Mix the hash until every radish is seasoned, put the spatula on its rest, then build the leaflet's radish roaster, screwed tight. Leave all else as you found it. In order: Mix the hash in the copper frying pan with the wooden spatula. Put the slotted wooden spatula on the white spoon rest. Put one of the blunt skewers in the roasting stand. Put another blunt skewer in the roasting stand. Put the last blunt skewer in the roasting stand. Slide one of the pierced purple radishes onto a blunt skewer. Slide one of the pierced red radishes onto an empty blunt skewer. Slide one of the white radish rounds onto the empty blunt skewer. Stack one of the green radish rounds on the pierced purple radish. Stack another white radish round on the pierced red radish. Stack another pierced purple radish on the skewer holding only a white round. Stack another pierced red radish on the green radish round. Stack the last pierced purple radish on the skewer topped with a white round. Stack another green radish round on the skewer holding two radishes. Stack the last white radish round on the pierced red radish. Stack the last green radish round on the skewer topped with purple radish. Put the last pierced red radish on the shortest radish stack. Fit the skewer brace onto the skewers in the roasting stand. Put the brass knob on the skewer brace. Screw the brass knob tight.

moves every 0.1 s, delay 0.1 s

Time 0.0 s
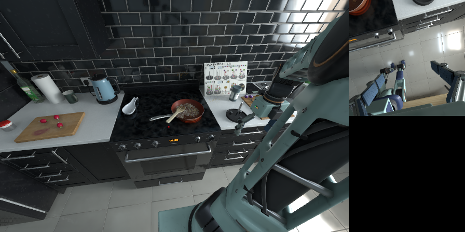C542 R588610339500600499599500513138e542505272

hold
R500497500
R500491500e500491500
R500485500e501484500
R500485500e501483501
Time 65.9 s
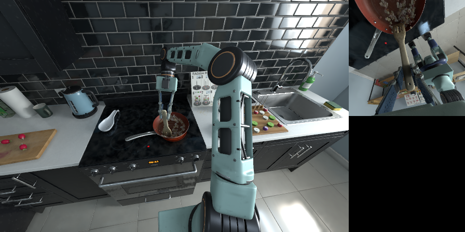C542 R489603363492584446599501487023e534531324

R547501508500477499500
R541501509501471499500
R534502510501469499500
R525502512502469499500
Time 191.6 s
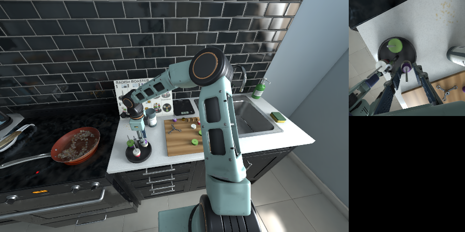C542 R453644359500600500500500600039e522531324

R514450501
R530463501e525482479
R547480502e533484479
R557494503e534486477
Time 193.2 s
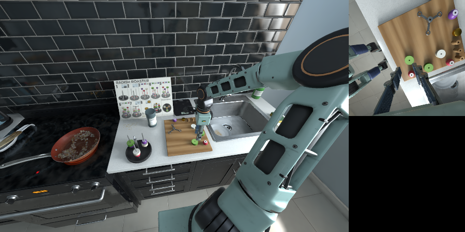C542 R536640361500600500501500600039e566520295

R526519501
R512517501
R503510500
R500503500
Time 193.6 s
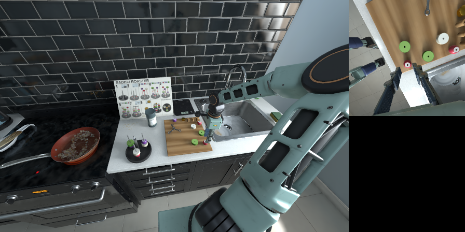C542 R548648362499600500501500600039e572524296

hold
hold
hold
R499507501
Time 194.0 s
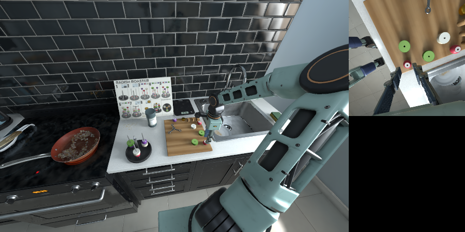C542 R548649362500600500501500600039e572524296

R497514502
R498519502
R499519501
R500516500
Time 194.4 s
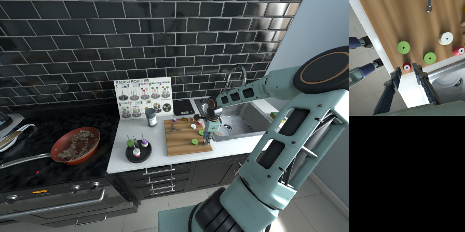C542 R547654362500600500501500600039e572527300

R499512500
R500506500
R500502500
hold
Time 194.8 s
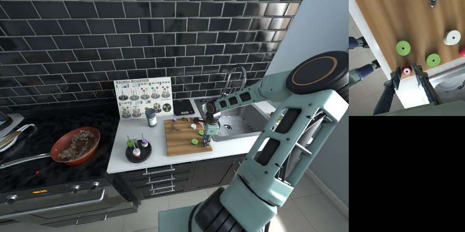C542 R547659362500600500501500600039e573529303

R500500500500500500485
hold
hold
hold
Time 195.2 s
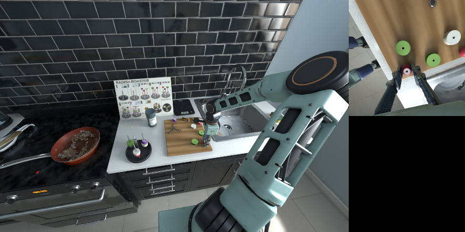C542 R547659362500600500501500600029e573529303

hold
hold
R499486500500500500495
R496472500e497488486
R479465498e489484487
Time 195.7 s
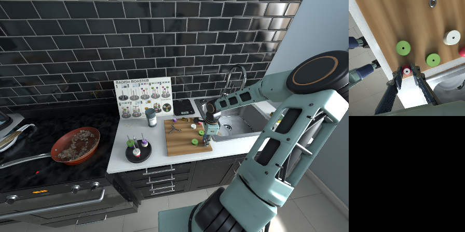C542 R547657362500600500501500600028e572528302

R460468497e480483493
R446471497e473484499
R442474496e473488503
R443476495
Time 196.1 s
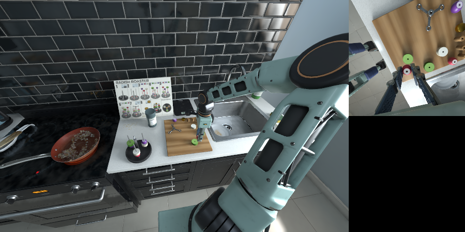C542 R532643362501600501501499600028e564521298

R441476496
R441477496
R442477496
R443476496e478499510
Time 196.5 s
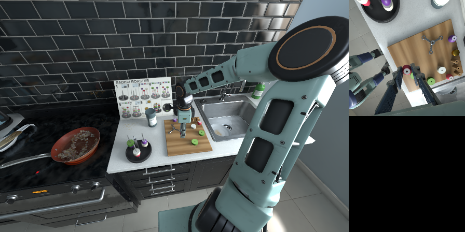C542 R507633360501600500501500600028e552517300

R442477496
R441482496
R438486496
R438493496500499501500
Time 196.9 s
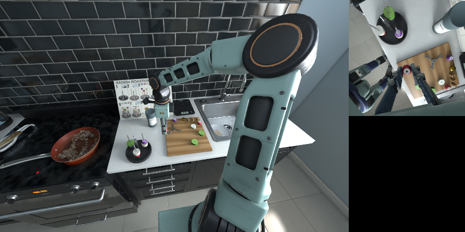C542 R481623359501600500501500600028e541517305

R439499496
R439502496e465517524
R438502496e463519522
R445502496
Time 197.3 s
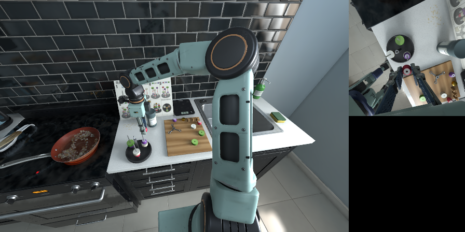C542 R454622357501600500500500600028e526523316

R453501496
R465501498
R476501499
R489500500500500501500
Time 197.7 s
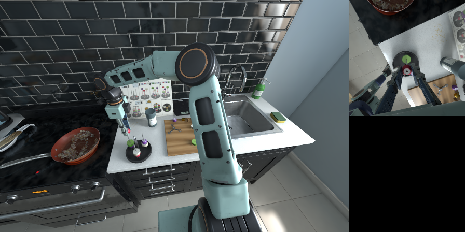C542 R434623356501600500500500600028e511530321

R497499500
hold
hold
hold
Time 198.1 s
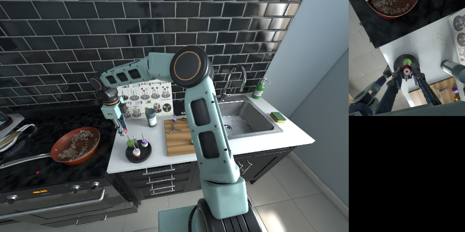C542 R431623356500600500501500600028e509531322

R504506500
R508512500
R507515500
R504515500
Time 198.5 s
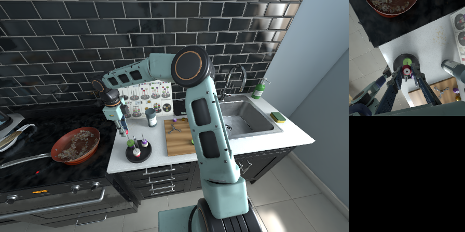C542 R432625356500600500500500600028e510531322

R501520500
R500525500
R500528500e497512510
R500527500
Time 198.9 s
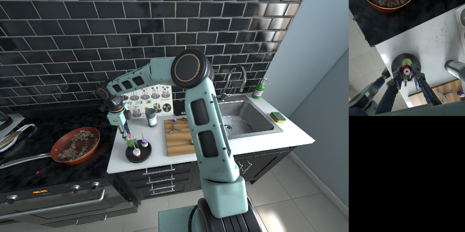C542 R433634356500600500500500600028e510533324

R500522500
R500515500500500500511
R500507500
hold
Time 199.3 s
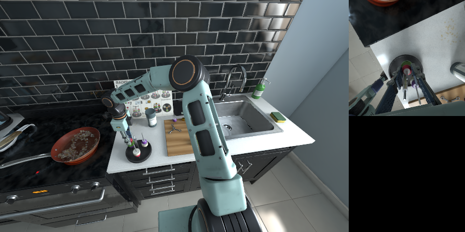C542 R433644356500600500500500600030e508537327

hold
hold
hold
hold
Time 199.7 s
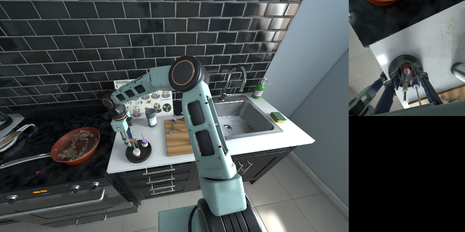C542 R433644356500600500500500600039e508537327

R500485500
R500469500
R502452501
R507447506500502500500
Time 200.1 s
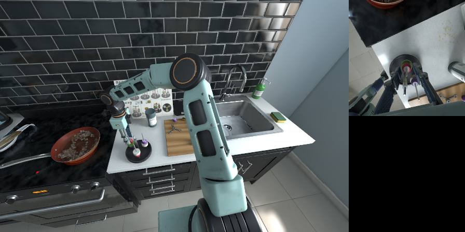C542 R433637356500600500500500600039e509534325

R523464521500507500500e519489494
R539487535500512500500
R548498544499514500500
R549499545499514500500
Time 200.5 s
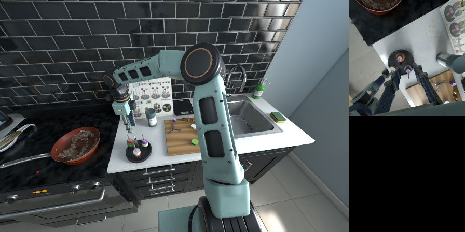C542 R443622364500600501510499599039e517529322

R549499544500515499500
R548500544500515499500
R547501543500514500500e519510509
R548503543500515500500e518513511
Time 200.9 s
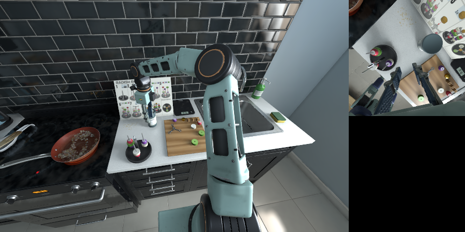C542 R464622383500600500532500595039e526530324

R547513542501520500500e514515513
R543524540501525499500e510518514
R540534537500528499500
R538539535500530500500
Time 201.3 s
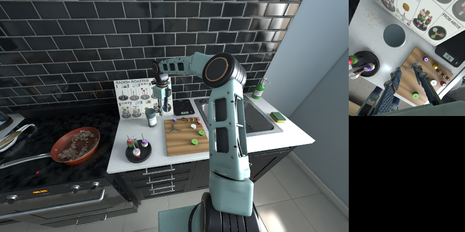C542 R484627400500600500558501582039e532537330

R532538529501527500500
R525535523501523499500
R514528514501513499500
R506522507501505500500
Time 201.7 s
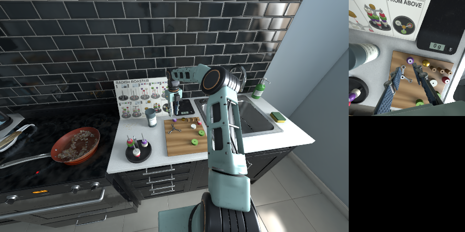C542 R498643413500600499585501553039e534548337

R502511502
hold
R500500500
hold
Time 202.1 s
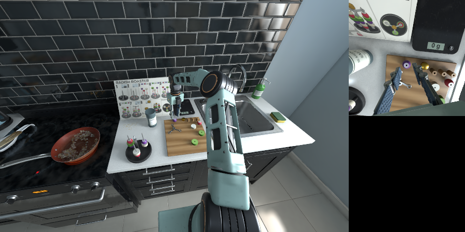C542 R500649415500600500587500549039e534551338

hold
hold
R499507500
R499515501
R499519501
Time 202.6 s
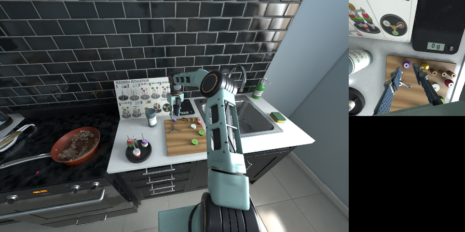C542 R500650415500600500587500549039e534552339

R499518501
R499515500
R500512500
R500507500
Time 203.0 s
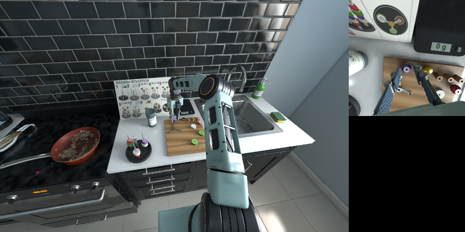C542 R500658415500600500587500549039e534555340

hold
hold
R500500500500500500485
hold
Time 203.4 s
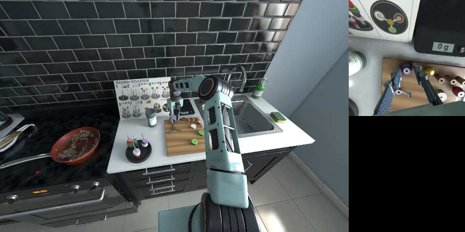C542 R500660415500600500587500549039e534556341

hold
hold
hold
hold
hold
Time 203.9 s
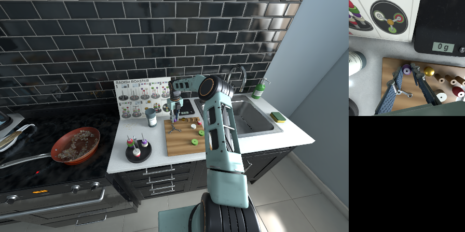C542 R500660415500600500587500549028e534556341

hold
R500485499
R498470496e503485493
R487461483e502473486
R476463468
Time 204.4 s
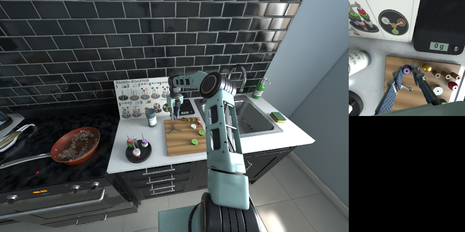C542 R499651413500600500587500549028e534553339

R469464459
R467466455
R467468455
R465469455
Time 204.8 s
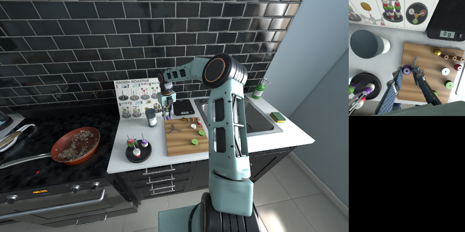C542 R485636396500600501587500549028e532536329

R465470454
R464472453e490477475
R464480452e489482478
R462488450e486484480
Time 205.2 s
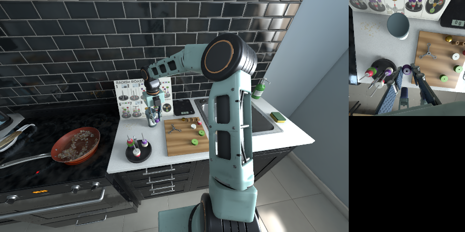C542 R470624377500600501587500549028e527524317

R460496448e484487482
R461501449499499500500
R465502453
R470501461
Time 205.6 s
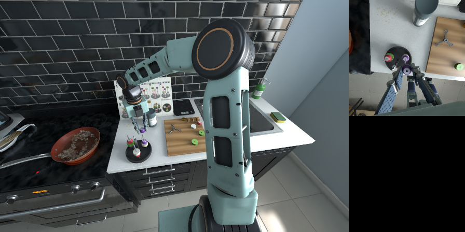C542 R453622355500600501587499550028e520518308

R478501471
R486501480
R493501490
hold
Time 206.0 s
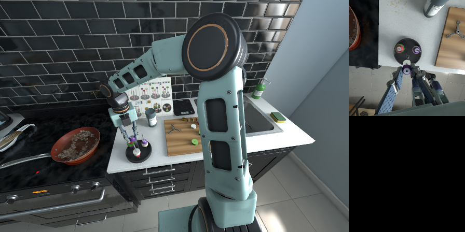C542 R445623343500600500587500550028e515516305

hold
hold
hold
R503506496
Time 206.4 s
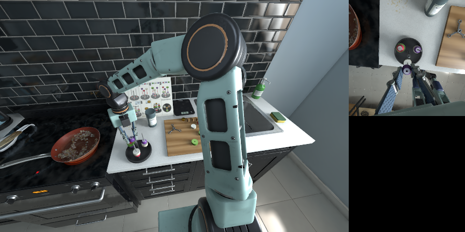C542 R444623343500600500587500550028e515516305

R505512493
R504513494
R501513498
R500520500
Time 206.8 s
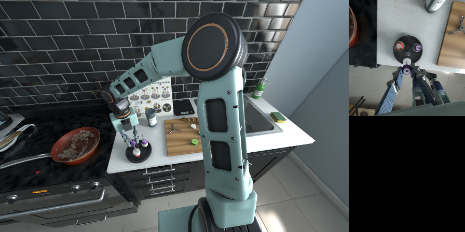C542 R446627341500600500587500550028e515516305

R500526500
R501528500e495510514
R501527500e495510513
R500521501e496508510
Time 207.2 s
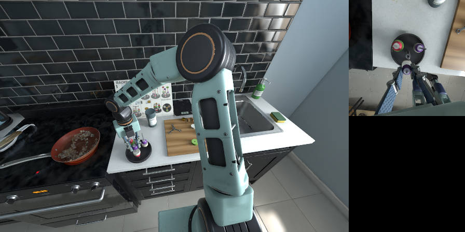C542 R446638341500600500587500550028e513519309

R500515500500500500511
hold
R500502500
hold
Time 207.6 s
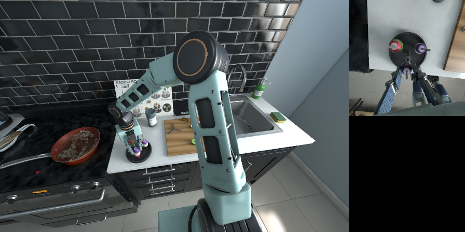C542 R446644341500600499587500550039e511522313

hold
hold
R500486500
R500470500500500500513
R502454500
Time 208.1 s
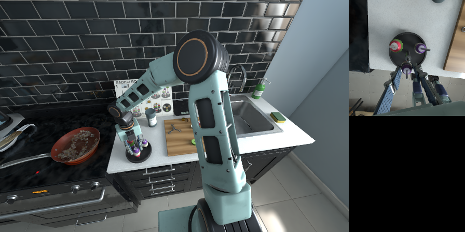C542 R446642341500600500587500550039e512521311

R507449501500501500500
R527463507500506500500
R549484514500511500500
R561496518499514500500e526488479
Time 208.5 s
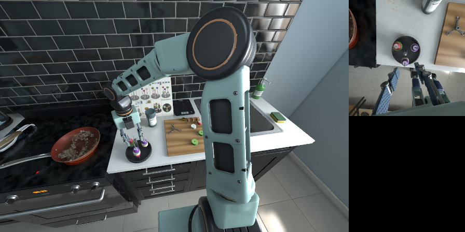C542 R451623342500600501588500547052e518513301

R561499517499514499500e523491481
R559505516500513499500e518494485
R559511517500511499500
R558517517500510499500
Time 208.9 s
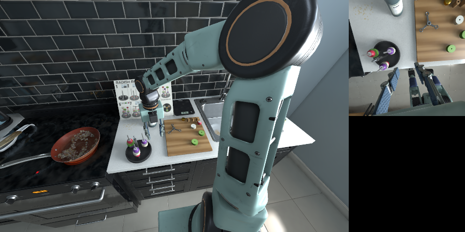C542 R477623349500600500596500528052e528509292

R557521517500510499500
R557523516500510499500
R556524515500509499500
R556524516500509500500
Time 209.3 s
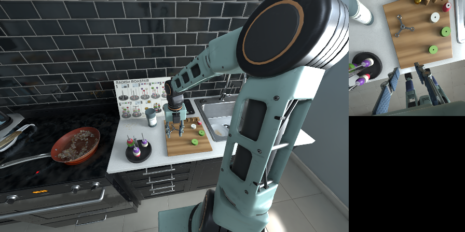C542 R502631356500600500599500513052e535509293

R555524516501509499500
R548523513501508499500e521510513
R539522511501507499500
R525520508
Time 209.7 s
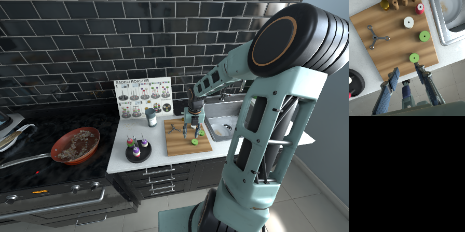C542 R525642362500600500600500500052e544513298

R511517503500502499500
R503510500
hold
R499500500
